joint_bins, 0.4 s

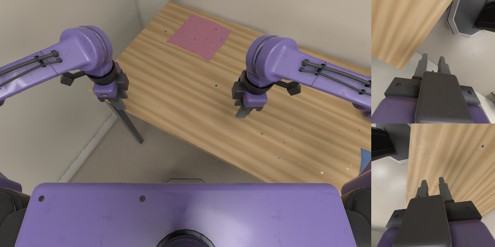R joints 74 58 108 132 -51 -123 26, 370 -167 182, 0 0 -100, 100 -1 0, 30. L joints 79 62 104 128 -52 -118 15, 398 201 180, 0 0 -100, -100 -1 0, 30. Torso joints 744. Base. Head 0 66. Camera 110 0 656, 41 0 -91, 0 -100 0

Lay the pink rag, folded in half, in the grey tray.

128 128 128 128 128 128 128 82 128 128 128 128 128 128 128 81 128 128 128 169 128 128
